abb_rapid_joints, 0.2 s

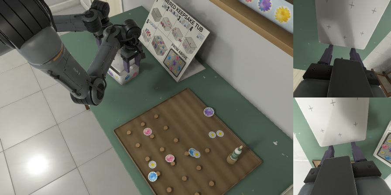R joints 11 3 -33 88 53 -103 -109, 433 -116 122, -5 1 -100, 100 -2 -5, 57. L joints 15 3 -40 84 60 -104 -113, 437 98 125, -5 2 -100, -100 1 5, 56. Torso joints 606. Base. Camera -53 -727 923, 41 43 -81, 71 -70 -1
T_ROB_R: MoveAbsJ [11.1,2.5,-33.2,87.6,52.6,-102.7,-108.9], vmax, fine, tool0;
T_ROB_R: g_MoveTo 56.6;
T_ROB_L: MoveAbsJ [15.1,2.6,-39.9,84.0,60.5,-104.0,-112.6], vmax, fine, tool0;
T_ROB_L: g_MoveTo 55.6;
Set_torso [606.5];
Set_base [0.0,0.0,0.0];

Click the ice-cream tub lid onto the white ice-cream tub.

T_ROB_R: MoveAbsJ [10.1,2.2,-33.5,87.9,53.0,-101.3,-108.5], vmax, fine, tool0;
T_ROB_L: MoveAbsJ [13.0,1.2,-37.4,84.4,60.3,-101.0,-114.9], vmax, fine, tool0;
T_ROB_L: g_MoveTo 55.5;
Set_base [0.1,0.0,0.0];
